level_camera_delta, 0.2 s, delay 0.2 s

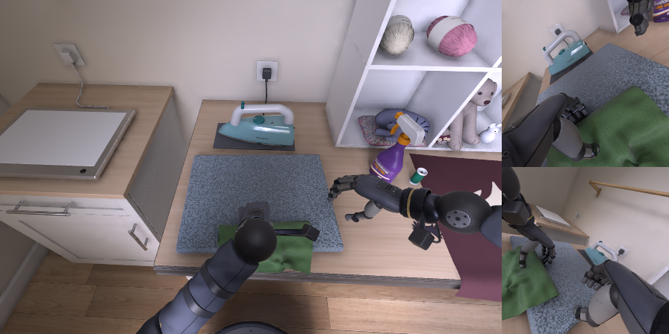R 220 504 297, -37 92 13, -58 -34 74, 43, tips 14 18 124, 21 76 125, 4 76 125, -13 77 122, -27 79 110. L 30 585 275, 5 100 2, 3 2 -100, 56, tips 15 -10 125, 21 -81 125, 4 -82 125, -13 -81 121, -27 -82 111. Base. Head 0 50. Camera 1368, 0 77 64, 100 0 0

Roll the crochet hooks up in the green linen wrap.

R500500500t500500500i500499500m500500500r500500500l500499500 L500499504500500500487t500494500i500506500m500508500r500507500l499491498 B500500500 E500499
